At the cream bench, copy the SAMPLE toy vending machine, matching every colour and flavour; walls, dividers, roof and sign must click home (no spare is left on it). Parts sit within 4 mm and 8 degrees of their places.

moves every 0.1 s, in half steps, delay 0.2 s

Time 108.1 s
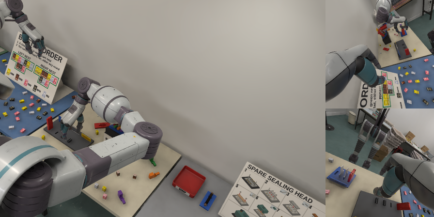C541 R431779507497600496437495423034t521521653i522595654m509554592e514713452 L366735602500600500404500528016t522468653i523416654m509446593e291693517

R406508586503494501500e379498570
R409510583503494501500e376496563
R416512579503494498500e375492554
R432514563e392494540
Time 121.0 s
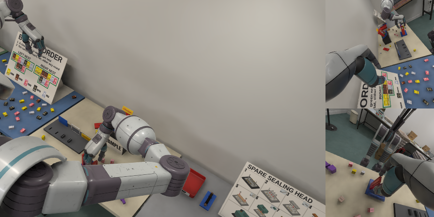C541 R469790473497600498433496426025t522526653i522590654m509554592e548714409 L366734602500600500404500528016t522468653i523416654m509446593e291693517

R541476465509510513500e537484419
R565508446515518519500e545494373
R582532432520522523500e541502339
R591550424524526525500e530504320
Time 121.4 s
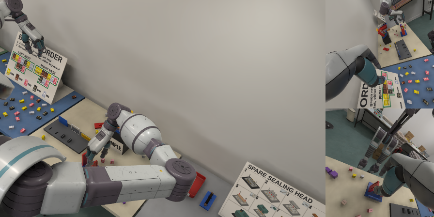C541 R475782468490599503429495430025t522526653i522590654m509554592e555711392 L366735602500600500404500528016t522468653i523416654m509446593e291693517

R593554423524526525500e519498321
R590558422525526522500e506492334
R581556431524524518500e497488357
R563548447519518514500e493488396
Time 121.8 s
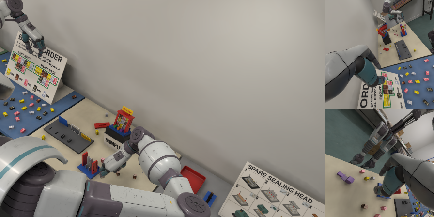C541 R493792454475594523418492443025t522526653i522590654m509554592e560711356 L366734601500600500404500528016t522468653i523416654m509446593e291693517

R545538462514512510500
R525528480508506504500
R509518492504502502500
hold
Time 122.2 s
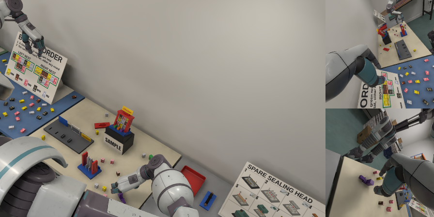C541 R505801444470588537413491452025t522526653i522590654m509554592e558709340 L366734602500600500404500528016t522468653i523416654m509446593e291693517

R500502500
hold
hold
hold
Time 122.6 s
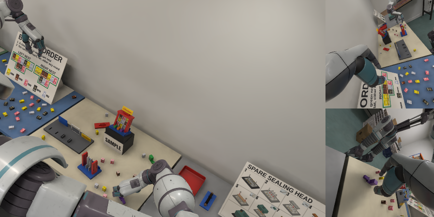C541 R505803444470587538413491452025t522526653i522590654m509554592e558710340 L366734602500600500404500528016t522468653i523416654m509446593e291693517

R498504501t500501500i500501500
R498508501t500504500i500497500
R498514501t500505500
R498518501t500505500
R497524499499500498500t499504500i500497500
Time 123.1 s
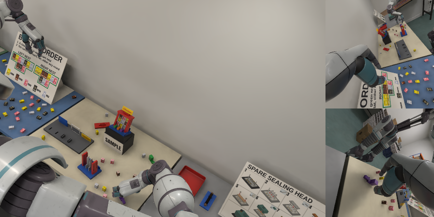C541 R505804444470587538413491452023t522528653i522589654m509554592e558710340 L366734602500600500404500528016t522468653i523416654m509446593e291693517

R500524500t499504500i500497500
R500516500t499504500i500497500
R500508500t500504500i500497500
R500504500t500504500i500497500
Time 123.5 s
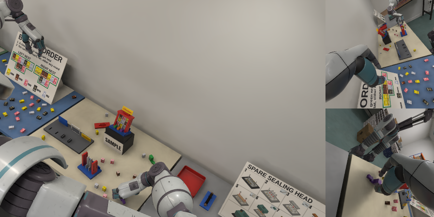C541 R505808444470588538413491452016t521534653i523585654m509554592e558713342 L366734602500600500404500528016t522468653i523416654m509446593e291693517

Rt500504500i500497500
Rt500504500i500497500
Rt500504500i500497500
Rt500504500i500496500
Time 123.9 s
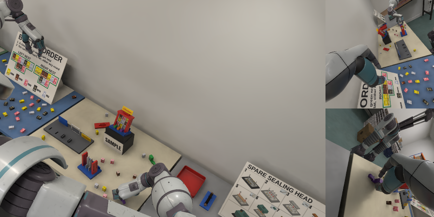C541 R505809444471588538412491452009t521538653i523582654m509554592e557713342 L366734602500600500404500528016t522468653i523416654m509446593e291693517

Rt500504500
Rt500504500i500496500
Rt500500499i500501500
Rt500504499i500496499
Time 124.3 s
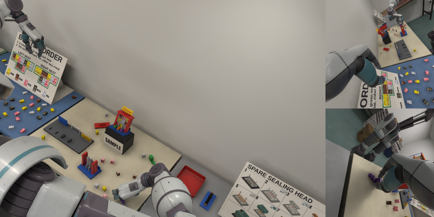C541 R505809444471588538412491452003t521543653i523579655m509554592e557713342 L366734602500600500404500528016t522468653i523416654m509446593e291693517

Rt501508498i501492498m500500496
Rt501511497i502489497
Rm500500496
Rt501511497i502489497m500500496
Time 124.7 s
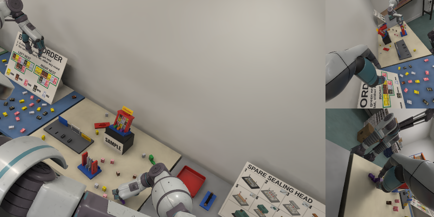C541 R505809444471588538412491453001t521544653i523577655m509554590e557713342 L366734602500600500404500528016t522468653i523416654m509446593e291693517

Rm500500496
Rm500500496
Rm500500496
R500494500
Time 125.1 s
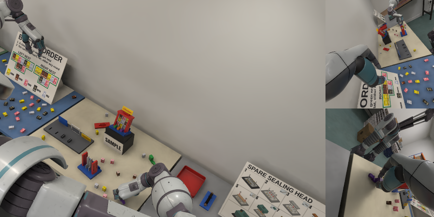C541 R505809444471588538412491453001t522544653i524577655m509554585e557713342 L366734602500600500404500528016t522468653i523416654m509446593e291693517

R500486500m500500496
R500468500
R497452499500502500500
R484440494501508502500m500501498e505466475
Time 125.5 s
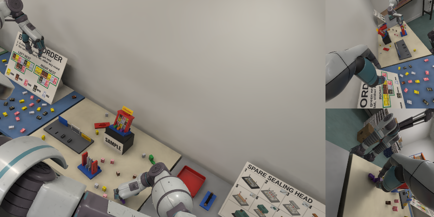C541 R505807444471588538412491453001t522545653i524577655m509554581e558711341 L366734602500600500404500528016t522468653i523416654m509446593e291693517

R464442483501514502500
R437458471500526500500
R413480460500536500500
R394496451501544502500
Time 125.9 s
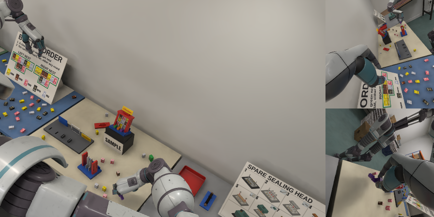C541 R500795442474588540409492460001t522545653i524577655m509555578e558704333 L366734602500600500404500528016t522468653i523416654m509446593e291693517

R386504449501546502500
R401504461501542502500
R421504476502536503500
R433504487502532503500
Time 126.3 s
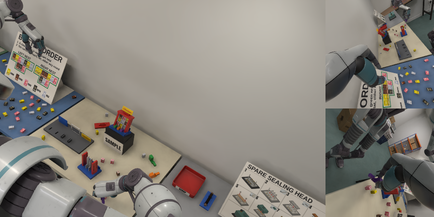C541 R479795432488588546401492490001t522545653i524577655m509555578e555701322 L366734602500600500404500528016t522468653i523416654m509446593e291693517

R445504504501532502500
R456504525501532502500
R463504537501532502500
R469506555503534501500
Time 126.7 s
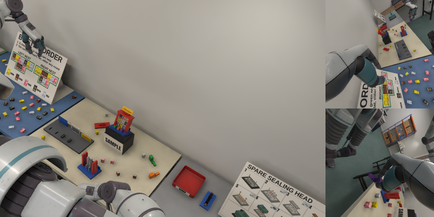C541 R467795432499588547401492514001t522545653i524577655m509555578e554706322 L366734602500600500404500528016t522468653i523416654m509446593e291693517

R477506581503540501500
R485506602502546499500
R488510610502548499500
R489516604502546499500
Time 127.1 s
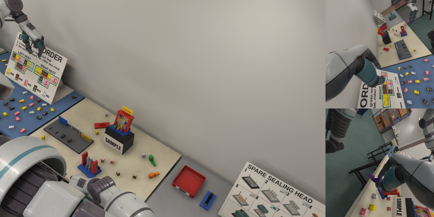C541 R462797445511588546409491540001t522545653i524577655m509555578e550725329 L366734602500600500404500528016t522468653i523416654m509446593e291693517

R491524583502536499500
R494526555503526498500
R497526528
R498522508
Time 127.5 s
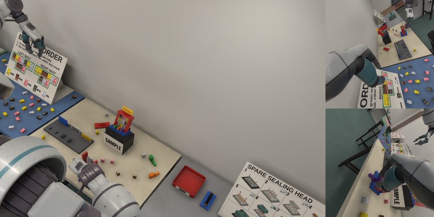C541 R460800465524588541424491564001t521545653i524577655m509555578e539747339 L366735602500600500404500528016t522468653i523416654m509446593e291693517

R501514502
R500508500
hold
hold
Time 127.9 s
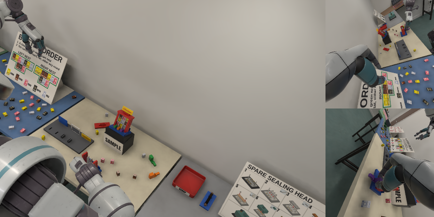C541 R460804467526588541426491567001t522545653i524577655m509555578e537750340 L366734602500600500404500528016t522468653i523416654m509446593e291693517

hold
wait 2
R500500500498502501500
hold
R501502502497502502500
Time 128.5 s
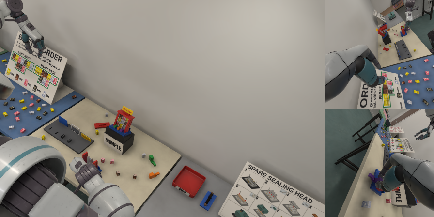C541 R460804467526588541426491567001t522545653i524577655m509555578e537750340 L366734602500600500404500528016t522468653i523416654m509446593e291693517

R503502505497502502500
R507502507
R508504509t502510497
R508504509
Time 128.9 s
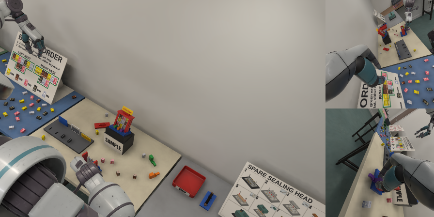C541 R461805467525589539427491568001t522545653i524577655m509555578e537750341 L366734602500600500404500528016t522468653i523416654m509446593e291693517

R506504508
R503504505
R502504503
hold
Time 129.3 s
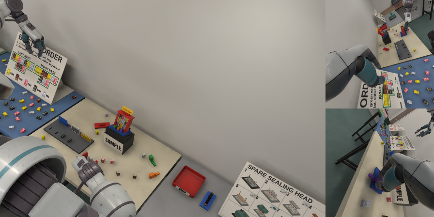C541 R462806469525589539427491568001t522544653i524577655m509555578e537750342 L366734602500600500404500528016t522468653i523416654m509446593e291693517

hold
hold
Rt501505499i501495499
Rt500499500i500499500
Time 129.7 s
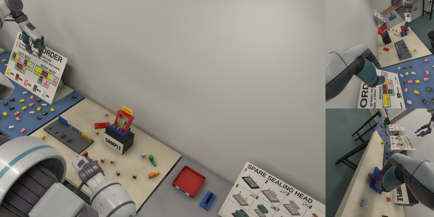C541 R462806469525589539427491568001t522544653i524577655m509555578e537750342 L366734602500600500404500528016t522468653i523416654m509446593e291693517

Ri500501500
hold
Rt500499500i500501500
Ri500501500
Rt500495500i499505500m500500501
Rt500489500i499509500m500499507
Rm500498509
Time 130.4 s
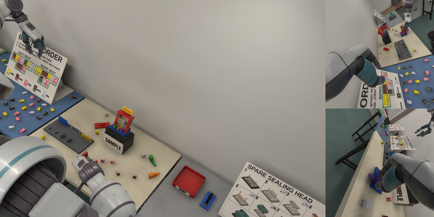C541 R462806469525589539427491568005t522542653i524580655m509555578e537750342 L366734602500600500404500528016t522468653i523416654m509446593e291693517

Rt500493500i499503500m500498509
Rm499500507
Ri500498500m499501505
Rm500500503
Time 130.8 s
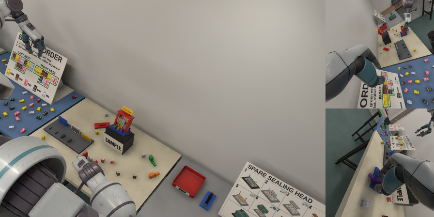C541 R462806469525589539427491568018t522531653i523587655m509553588e537750342 L366734602500600500404500528016t522468653i523416654m509446593e291693517

Rm500501502
R500492500
R500480500
R500458500
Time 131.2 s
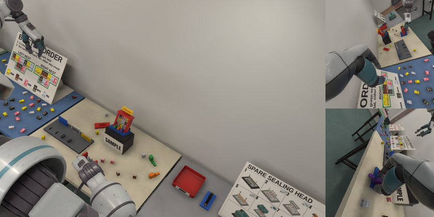C541 R462805469525589539427491568019t522531653i523586655m508554592e538750342 L366734602500600500404500528016t522468653i523416654m509446593e291693517

R499436498
R500418500498500501500
R500408500
R503416498497490502500
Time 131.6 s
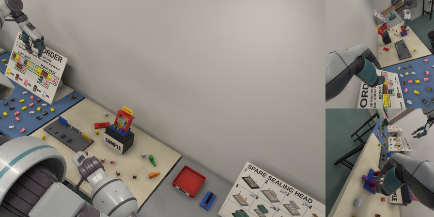C541 R462793469525589539427491568019t522531653i523586655m508554592e541746344 L366734602500600500404500528016t522468653i523416654m509446593e291693517

R508438494495476503500
R513468491492464506500
R517498486487454506500
R520514487486448507500
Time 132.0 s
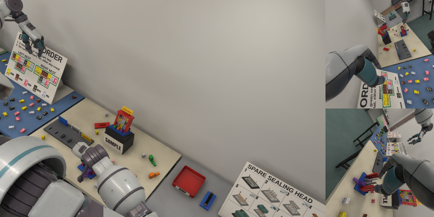C541 R463780468518590539418492556019t522531653i523586655m508554592e549734347 L366734602500600500404500528016t522468653i523416654m509446593e291693517

R521522488484446508500
R521526488483444507500
R520530487481440503500
R520534487478432500500
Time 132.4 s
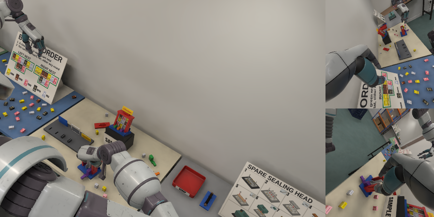C541 R466784464500594533403492522019t522531653i523586655m508554592e555722351 L366734602500600500404500528016t522468653i523416654m509446593e291693517

R520538484476424500500
R519540485475420495500
R519540485476420492500
R516540484477422487500
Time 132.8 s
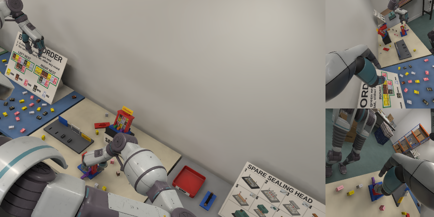C541 R470791460488598516405493470019t522531653i523586655m508554592e554725367 L366734602500600500404500528016t522468653i523416654m509446593e291693517

R513540484480426485500
R512538485485438486500
R509534489489454488500
R504528492493474490500
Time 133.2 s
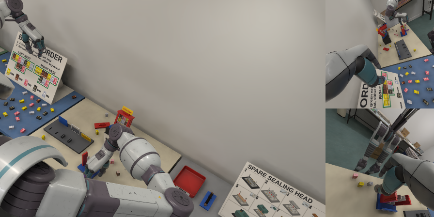C541 R473799456492600498431493428019t522531653i523586655m508554592e550728386 L366735602500600500404500528016t522468653i523416654m509446593e291693517

R502520496496488493500
hold
R500504500
hold
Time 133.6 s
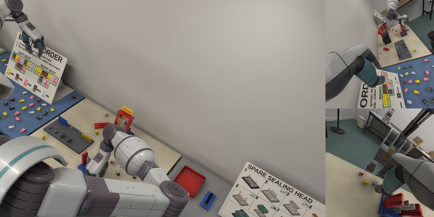C541 R474803454497600495441494420019t522531653i523586655m508554592e547730392 L366734602500600500404500528016t522468653i523416654m509446593e291693517

hold
hold
R502504499t500502500i500498500
R502506499t500505500i500495500e503496501
R503512501500502500500t500505500i500495500
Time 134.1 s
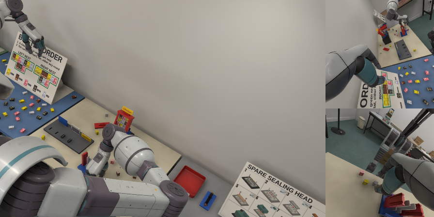C541 R474803454497600495441494420018t522531653i523585655m508554592e547730392 L366734602500600500404500528016t522468653i523416654m509446593e291693517

R501516502500504500500t499505500i500495500
R500522500t500504500i501495500
R500522500t500504500i501495500
R501516502t500505500i501495500
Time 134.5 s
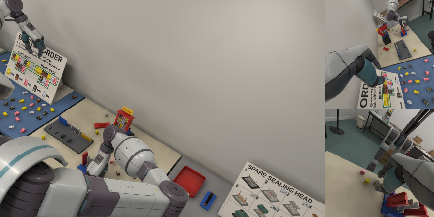C541 R474807454497600494439494421009t521537653i523579655m508554593e547731392 L366734602500600500404500528016t522468653i523416654m509446593e291693517

R500510500t500505500i500495500
Rt500505500i500495500
R500502500t500505500i501495500
Rt500501500i500499500
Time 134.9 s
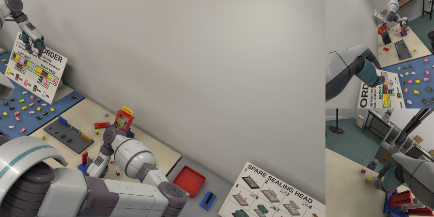C541 R474809454497600494439494421001t522543654i524573655m508555593e547732391 L366734602500600500404500528016t522468653i523416654m509446593e291693517

Rt500504498i501495498m500500499
Rt500507497i501492497m500500496
Rt501509497i502490497
Rm500500496
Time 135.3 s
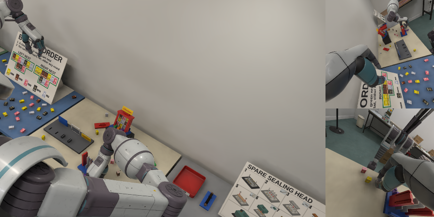C541 R475809454497600495439494421000t521544653i524572655m508555591e547732392 L366734602500600500404500528016t522468653i523416654m509446593e291693517

Rm500500496
Ri501492497m500500496
R500494500m500500496
R500486500
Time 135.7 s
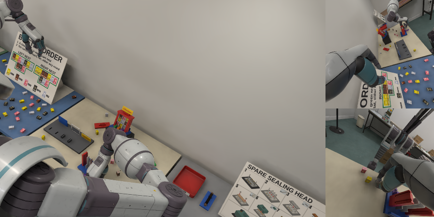C541 R475809454497600495439494421000t521544653i525571655m508555586e547732392 L366734602500600500404500528016t522468653i523416654m509446593e291693517

R500466500m500500496
R504448499
R520440501m500500496
R542446498e523462484
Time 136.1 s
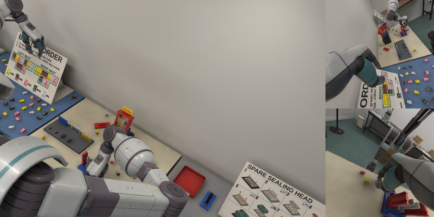C541 R475803455497600495439494421000t521544653i525571655m508555581e548729391 L366734602500600500404500528016t522468653i523416654m509446593e291693517

R573466497500498500500e525462473
R598488499e522468465
R603514498498498501500e515480468
R594528499500498500500
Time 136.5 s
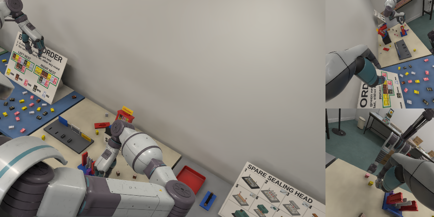C541 R489795454497600495440494420000t521544653i525571655m509555579e553722386 L366734602500600500404500528016t522468653i523416654m509446593e291693517

R567540498
R539544500499498498500
R514538500
R503528501
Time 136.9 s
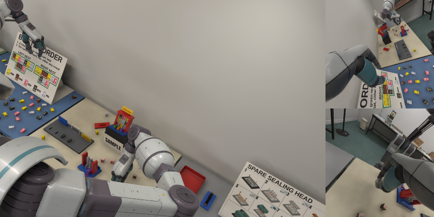C541 R504802454496600495441493420000t521544653i525571655m509555579e554722382 L366734602500600500404500528016t522468653i523416654m509446593e291693517

R500516500
hold
R500502500
Rt502509498m500501500
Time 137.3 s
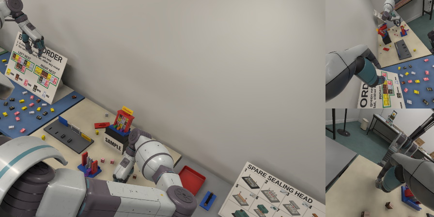C541 R504806454496600494441493419000t521544653i525571655m509555579e553723382 L366734602500600500404500528016t522468653i523416654m509446593e291693517

hold
hold
hold
R502502499502502499500
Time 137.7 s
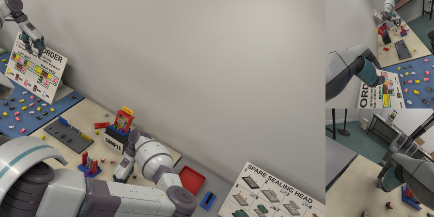C541 R504807454497600494441494419000t522544653i525572655m509556579e553723382 L366734602500600500404500528016t522468653i523416654m509446593e291693517

R502504499502504499500
R500508500500504500500
R501510502
R501510502500502500500
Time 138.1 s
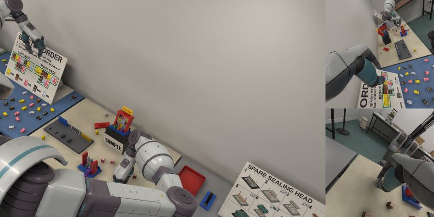C541 R504807454497600495439494421000t522544653i525572655m509556579e553724382 L366734602500600500404500528016t522468653i523416654m509446593e291693517

R501508502
hold
hold
hold
